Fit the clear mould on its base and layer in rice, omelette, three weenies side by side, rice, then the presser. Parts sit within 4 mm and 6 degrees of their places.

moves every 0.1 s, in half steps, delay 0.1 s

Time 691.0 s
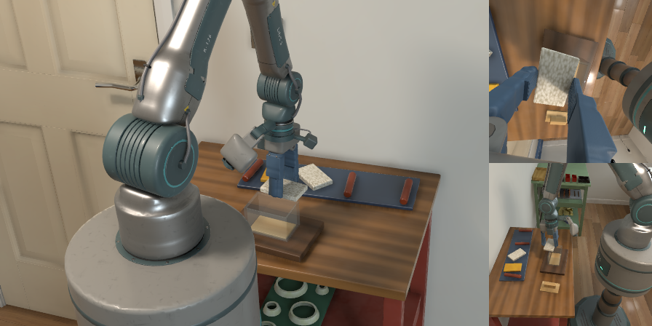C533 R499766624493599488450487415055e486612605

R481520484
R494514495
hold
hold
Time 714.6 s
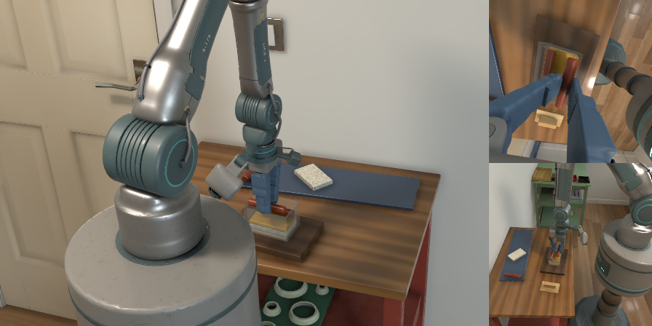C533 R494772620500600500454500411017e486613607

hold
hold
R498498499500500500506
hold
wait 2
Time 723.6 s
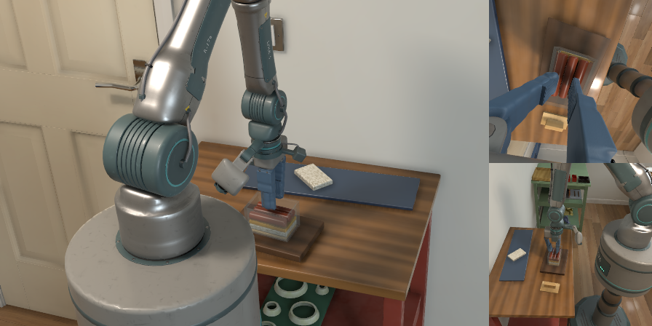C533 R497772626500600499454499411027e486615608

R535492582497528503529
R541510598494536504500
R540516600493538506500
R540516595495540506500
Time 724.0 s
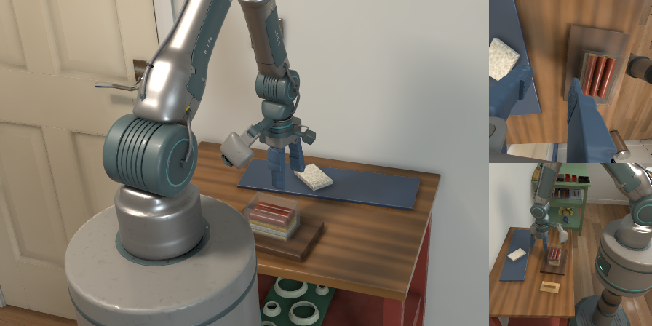C533 R504771643497600496436495423065e486618611

R540516595496540505500
R540518595497540505500
R538522595497536505500
R533528581498528504500
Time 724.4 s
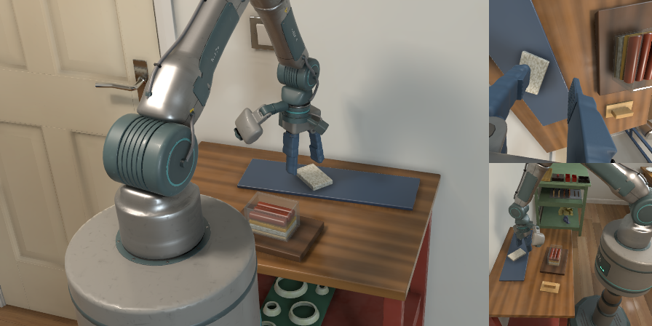C533 R512775663491599493418488444065e490630619

R525532565501518503500
R515530535502508501500
R506526511
R498514499
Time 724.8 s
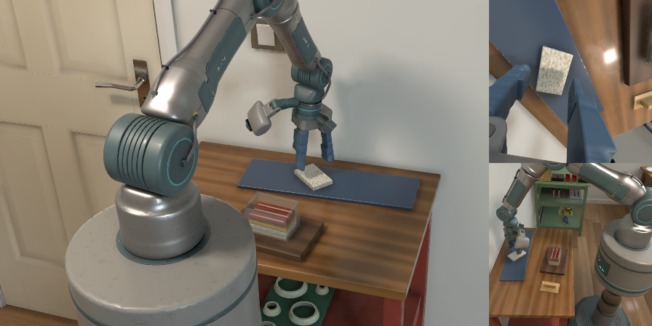C533 R517782675488599493412486454065e494644625

R497504497
hold
hold
hold
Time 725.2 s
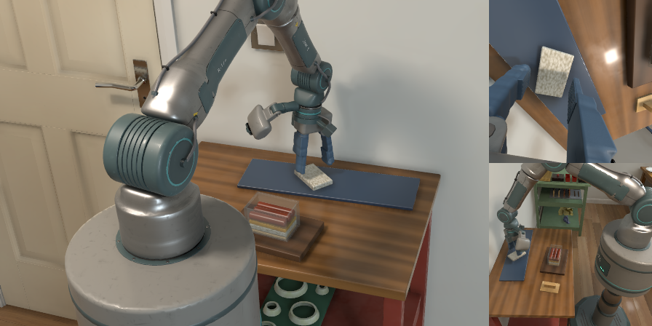C533 R517784674488599494412486454065e494645626

R496516498
R496534498
R496538498
R498526499
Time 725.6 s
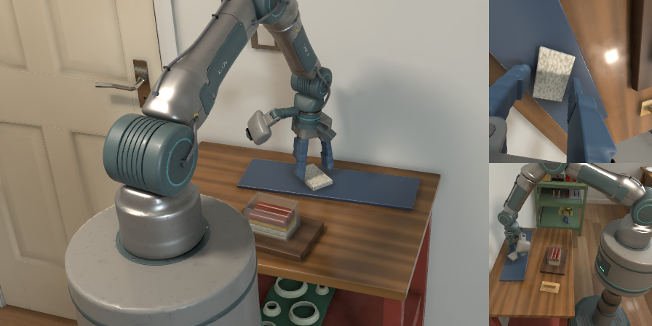C533 R517788674488599493412486454065e495648627

R501512498
R503502499
R502496501
hold
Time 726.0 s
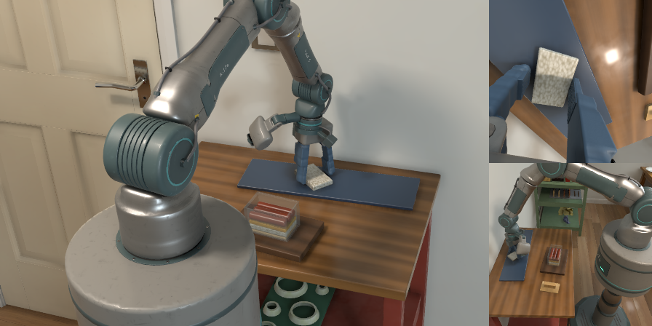C533 R517791675488599494412486454065e496651628

hold
R498498499500500500489
hold
hold
hold
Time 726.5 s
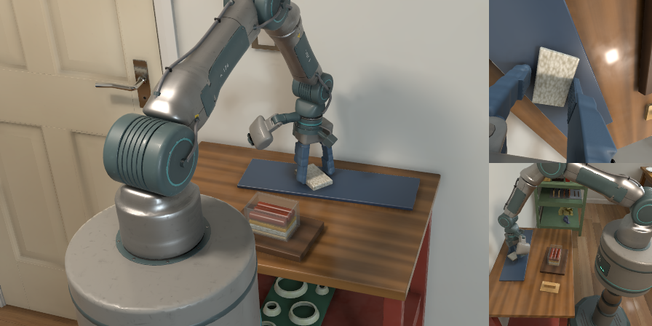C533 R517791675488599494412486454058e496651628

R497496497
hold
hold
hold
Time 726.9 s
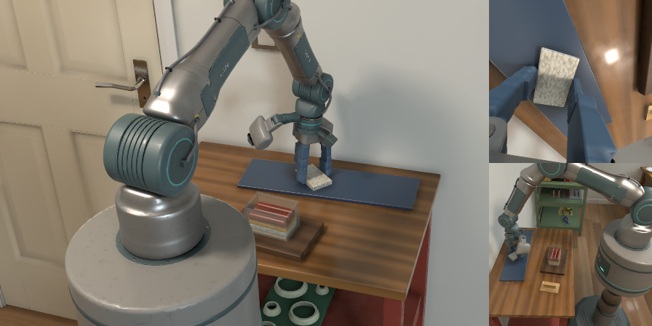C533 R517791675488599494412486454055e496651628

R497474497
R493450490502498501500
R482434463502492501500
R468436430500484500500
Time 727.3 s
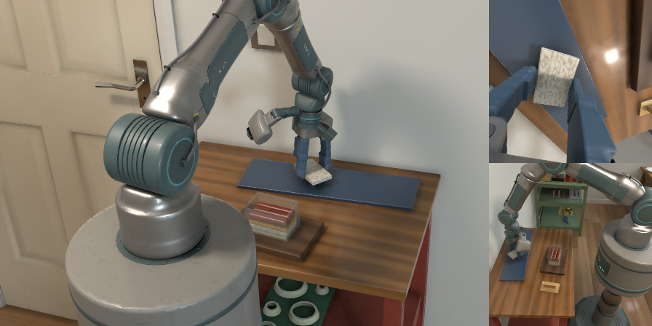C533 R517785674488599494413486453055e495647627

R460442411500474500500
R457450403500468500500
R456456400498466499500
R456456400498464499500
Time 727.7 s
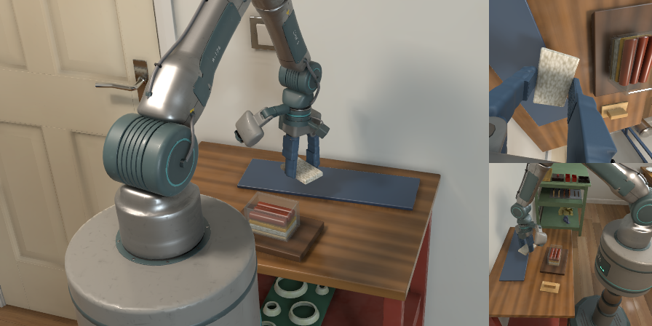C533 R509774656489599493423487437055e491630619

R455456402497464501500
R456456400497464501500
R456464400497466501500
R455474402497468501500
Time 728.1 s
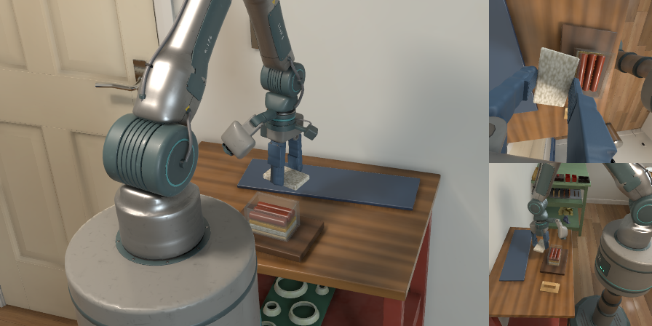C533 R501766636492599490441487420055e486616609

R463498419497476501500
R472520441500484500500
R485530466
R491524485
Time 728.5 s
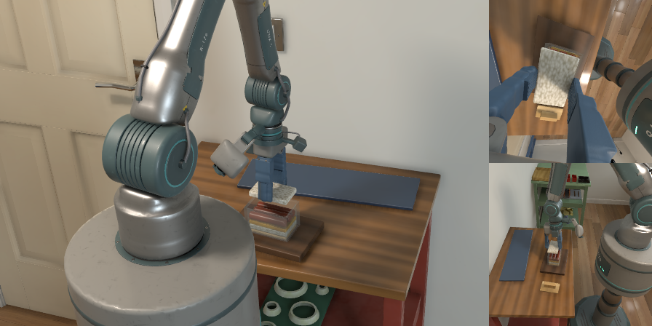C533 R494767621493599489454487412055e484611604

R496512494497500501500
hold
R498498499
hold
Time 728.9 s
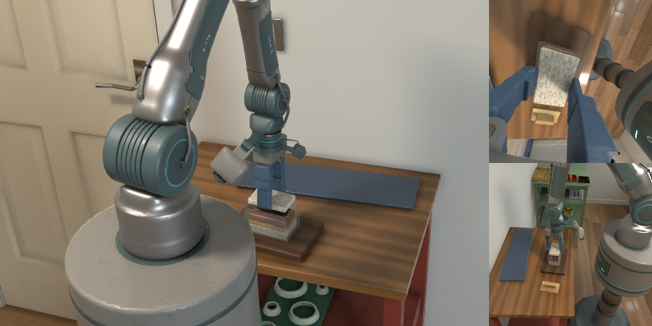C533 R494770620493599488455486412055e485613607

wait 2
R498506499501500498500
R498512499
R498510499499498497500
hold
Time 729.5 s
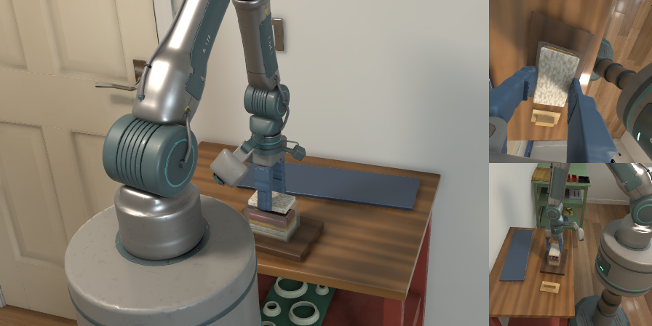C533 R494771620494599488455486412055e486615608

R497496497501500498500
R497496497
hold
hold
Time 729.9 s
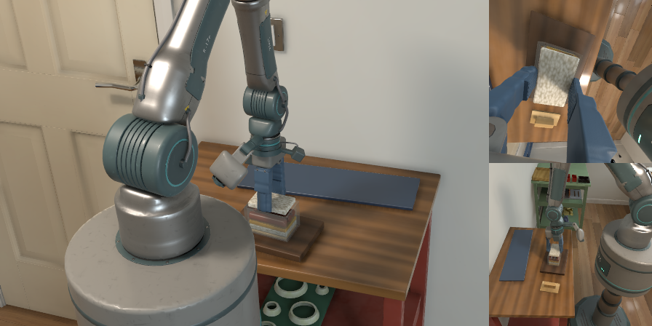C533 R494772620495599488455487412055e486615608

R498498499500500500508
hold
hold
hold
hold
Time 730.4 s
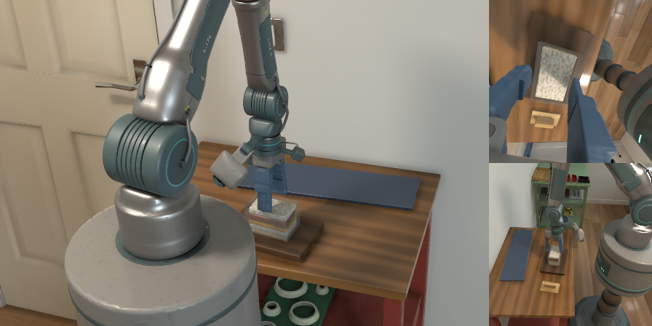C533 R494772620494599488455487412063e486615608

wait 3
R483484508500490500473
R469472519503478499500
R449478534505450498500
R437494541507426499500
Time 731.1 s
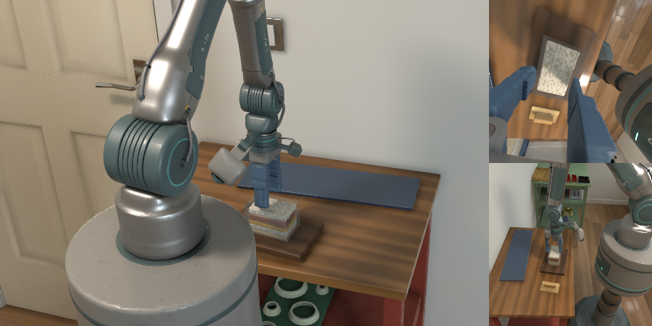C533 R491769622495599488461487409047e482613608

R430506547507412499500
R430510547508410502500
R430510547507410503500
R433510546507410503500
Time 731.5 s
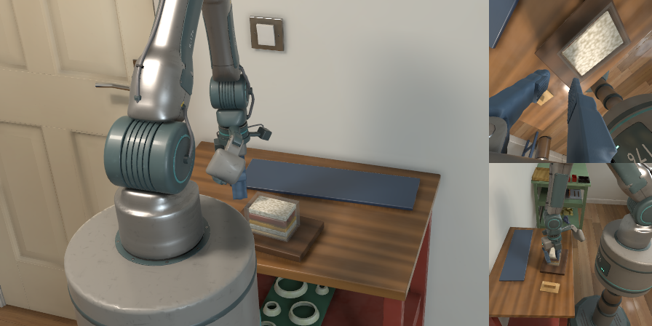C533 R478770631502600492518492402036e469613613

R433512546508410506500
R432518543507414508500
R440532539506430505500
R453544531505450504500
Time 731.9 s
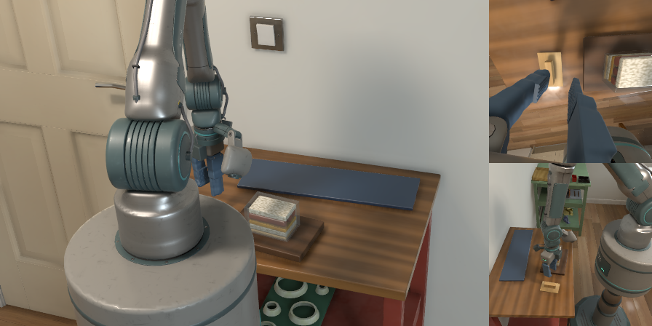C533 R464773641501600498573498432036e459616619

R473544516501472503500
R491532505
R499516497
R502504496
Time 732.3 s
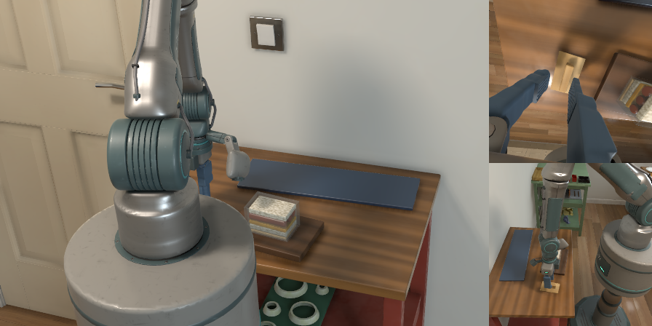C533 R457781646500600499588499452036e455623626

hold
hold
hold
hold
hold
